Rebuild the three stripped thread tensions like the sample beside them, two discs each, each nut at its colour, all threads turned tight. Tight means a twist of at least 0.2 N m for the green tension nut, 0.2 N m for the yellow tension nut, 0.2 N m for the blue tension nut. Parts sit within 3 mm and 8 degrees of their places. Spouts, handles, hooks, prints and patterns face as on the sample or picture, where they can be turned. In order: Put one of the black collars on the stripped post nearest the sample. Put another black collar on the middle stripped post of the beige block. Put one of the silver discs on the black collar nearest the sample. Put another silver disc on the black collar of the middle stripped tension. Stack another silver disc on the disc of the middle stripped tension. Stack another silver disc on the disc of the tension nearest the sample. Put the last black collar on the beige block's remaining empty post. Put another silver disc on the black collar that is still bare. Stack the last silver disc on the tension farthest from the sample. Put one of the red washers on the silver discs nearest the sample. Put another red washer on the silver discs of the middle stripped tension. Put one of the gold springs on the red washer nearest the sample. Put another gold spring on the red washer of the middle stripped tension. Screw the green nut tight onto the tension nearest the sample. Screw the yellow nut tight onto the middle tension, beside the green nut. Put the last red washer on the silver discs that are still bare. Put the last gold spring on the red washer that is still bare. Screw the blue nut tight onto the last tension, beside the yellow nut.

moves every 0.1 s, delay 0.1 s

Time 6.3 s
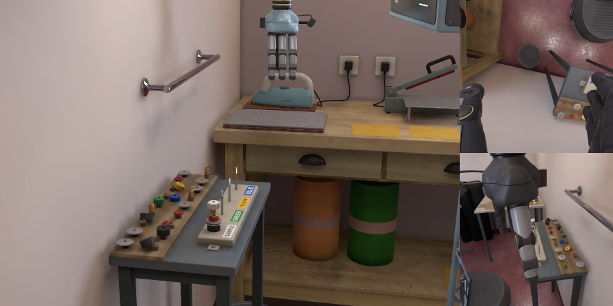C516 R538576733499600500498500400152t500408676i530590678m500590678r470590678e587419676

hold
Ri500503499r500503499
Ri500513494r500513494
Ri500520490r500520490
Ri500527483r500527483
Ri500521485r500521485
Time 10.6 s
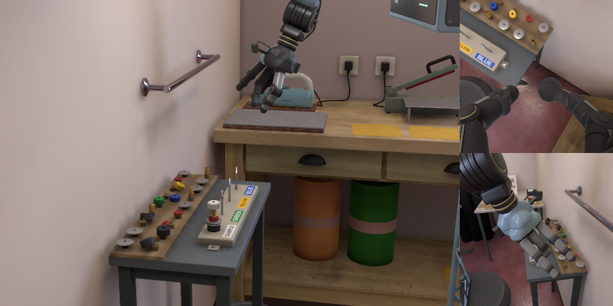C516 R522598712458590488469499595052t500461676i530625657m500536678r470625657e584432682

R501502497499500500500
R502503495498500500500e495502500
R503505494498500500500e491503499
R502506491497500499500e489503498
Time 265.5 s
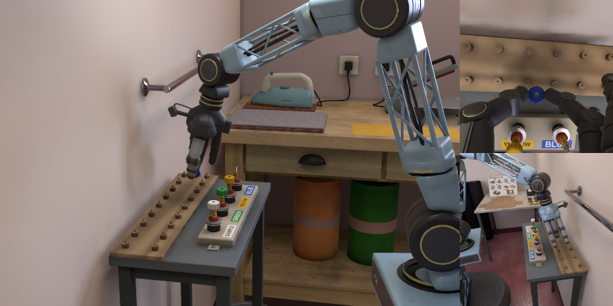C516 R478629653476597507508495600023t500476675i530601674m500522677r470595676e580521584

R520492509495469497500i500496502
R520493509495469498500
R520494510494469500500
R520495510494469501500
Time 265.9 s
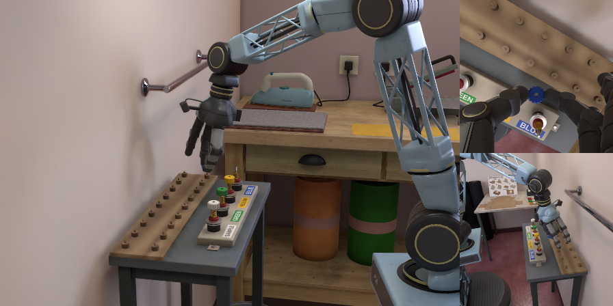C516 R486626657480598491465501594023t500476675i530597676m500522677r470594677e580522589

R520495510494469502500
R519496509494469503500e491505514
R520496510493470505500e487506511
R520498509493470506500e484507510
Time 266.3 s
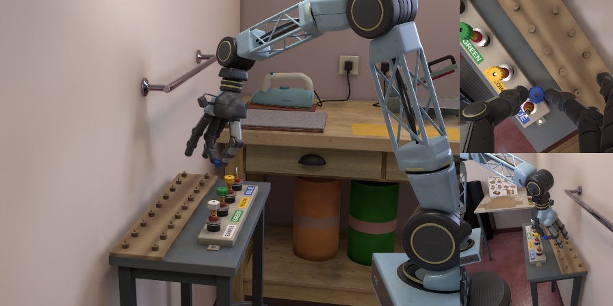C516 R494624660484596475429506570023t500476675i530596676m500522677r470594677e577524594

R519499509493471507500e484508512
R517500509493474507500e484508511
R514501508494478506500e486508511
R510502505496485505500e489506508
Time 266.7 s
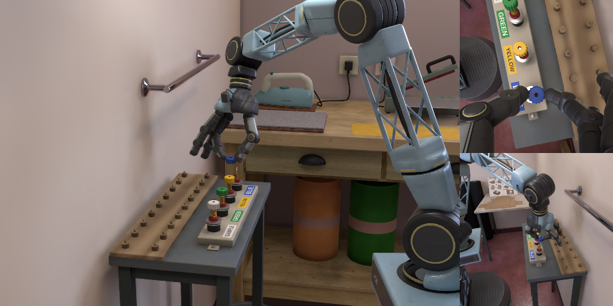C516 R502623663487591461407502537023t500476675i530596676m500522677r470594677e571527599

R507503503498491503500e492504504
R503502500499496501500
hold
hold
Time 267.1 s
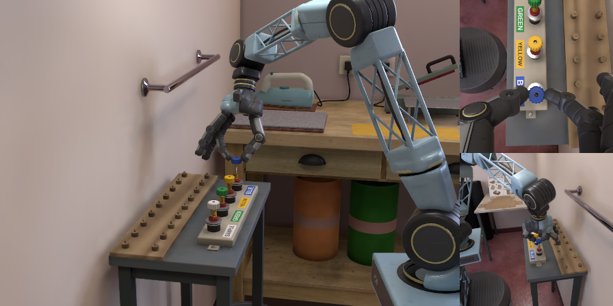C516 R504624664488590457403499526023t500476675i530596676m500522677r470594677e569528600

hold
R499502500
R499504500
R499505499
R500505499
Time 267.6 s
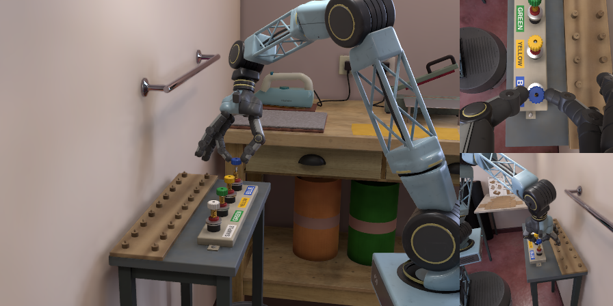C516 R504625664488590457403500526023t500476675i530596676m500522677r470594677e569528600

R500504500
R500504500
R500504500
hold
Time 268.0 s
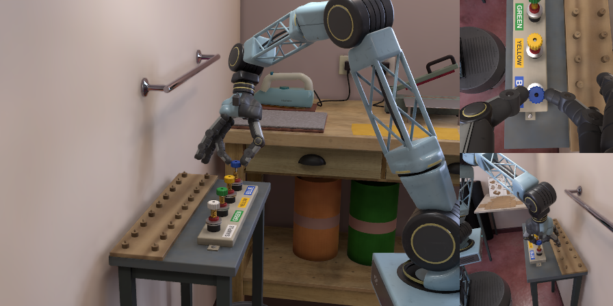C516 R504627664488590457403500526023t500476675i530596676m500522677r470594677e568528600

R500502500
hold
hold
hold
